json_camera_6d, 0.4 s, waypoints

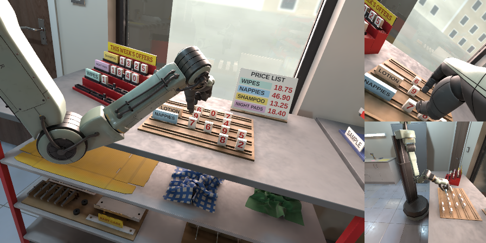R 40 -59 771, -4 70 72, 35 -66 66, 11, tips 20 35 149, 21 78 150, 8 53 89, -13 49 79. Base. Camera 1269, 14 -88 -46
{"arm": {"position": [0.040, -0.059, 0.771], "rotation": [-0.937, -0.273, 0.218, 0.347, -0.664, 0.662], "gripper": 0.011, "thumb": [0.020, 0.035, 0.149], "index": [0.021, 0.078, 0.150], "middle": [0.008, 0.053, 0.089], "ring": [-0.013, 0.049, 0.079]}, "base": [0.000, 0.000, 0.000]}

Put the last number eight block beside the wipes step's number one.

{"arm": {"position": [0.147, 0.021, 0.733], "rotation": [-0.953, -0.248, 0.176, 0.301, -0.683, 0.666], "gripper": 0.011, "thumb": [0.020, 0.035, 0.149], "index": [0.020, 0.078, 0.150], "middle": [0.008, 0.053, 0.089], "ring": [-0.013, 0.049, 0.079]}, "base": [0.000, 0.000, 0.000]}
